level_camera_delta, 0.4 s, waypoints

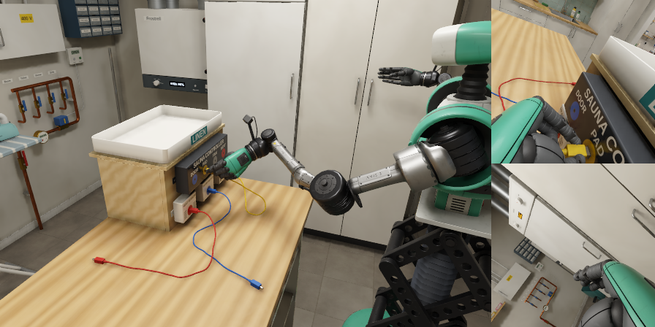R 602 257 1468, -100 2 -2, -2 2 100, 96, tips 15 -12 123, 21 106 124, 4 106 125, -13 107 122, -28 104 102. L -109 504 1022, -82 50 29, 31 -5 95, 3, tips 13 -33 124, 16 -57 126, 7 -45 62, -10 -43 56, -22 -42 51. Base. Camera 1540, 1 43 91, 100 -1 0

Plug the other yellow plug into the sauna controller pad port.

R498501502499500500500 L493503507500501500497t505472488i506530485m500500500r500500500l500500500 B500500500
